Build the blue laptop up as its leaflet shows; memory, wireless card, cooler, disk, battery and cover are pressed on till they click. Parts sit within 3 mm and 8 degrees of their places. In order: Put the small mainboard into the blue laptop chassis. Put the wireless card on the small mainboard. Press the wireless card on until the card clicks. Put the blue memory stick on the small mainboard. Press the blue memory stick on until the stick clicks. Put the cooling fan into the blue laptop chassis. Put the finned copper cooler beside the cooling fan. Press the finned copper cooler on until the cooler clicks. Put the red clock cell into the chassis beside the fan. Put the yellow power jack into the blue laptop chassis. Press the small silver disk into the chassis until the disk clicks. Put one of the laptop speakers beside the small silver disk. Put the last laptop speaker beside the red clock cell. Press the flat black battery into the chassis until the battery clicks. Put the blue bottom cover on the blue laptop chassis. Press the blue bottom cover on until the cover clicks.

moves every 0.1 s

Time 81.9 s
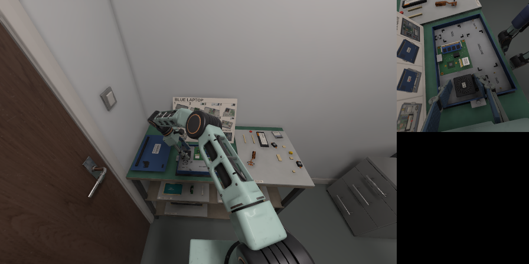C543 R482673394549587496495499400064e505577341 E502543

hold
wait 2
R500492500
R503484500500499500500
R516476498500497499500
R531473497500494498500e528464500
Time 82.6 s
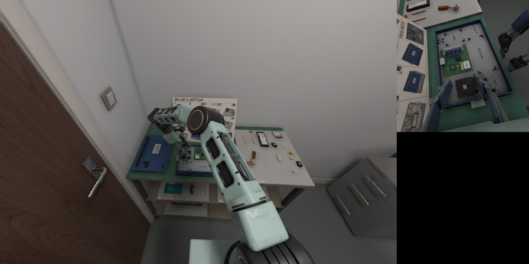C543 R485667394550587498497499400064e508570340 E502543

R544479495500492497500e536462499
R552489494500491496481e536466497
R556496493500490495500e535471495
R556499493500490496500
R555500493500490496500
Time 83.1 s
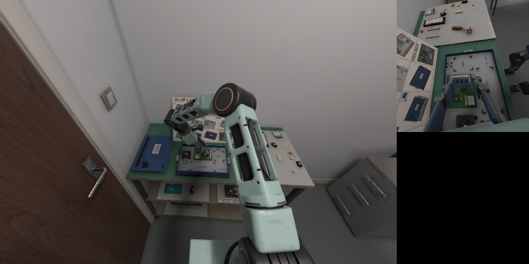C543 R512661391555583508515500401045e527552338 E502543

R557499493500489495500
R556499493500489496500
R555499494501490496500e528481488
R556500494501490496500e528483488
R556500494501489496500e525483487
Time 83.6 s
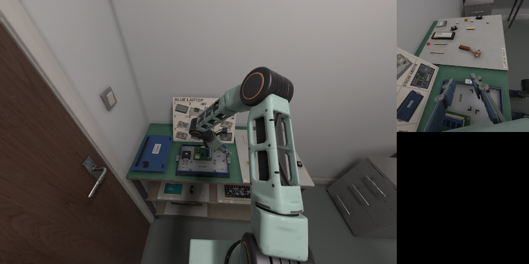C543 R542661388559578521535500406045e542540332 E502543

R555500494502489496500e523484486
R555501494502490496500e523487486
R554504494502490496500e522492488
R552509494502490496500e523497492
R537516495502493498500
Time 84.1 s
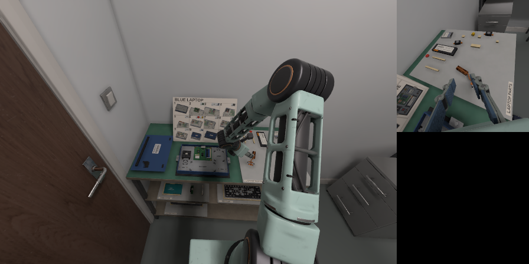C543 R572663385558573536553500415045e555535325 E502543

R521521497501496499500
R508515499
hold
hold
hold
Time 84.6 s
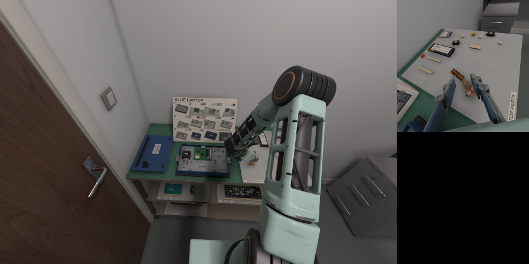C543 R578669384558572539556500417045e558538327 E502543

R503509503500500500472
R507518506
R507519505
R504513503
hold
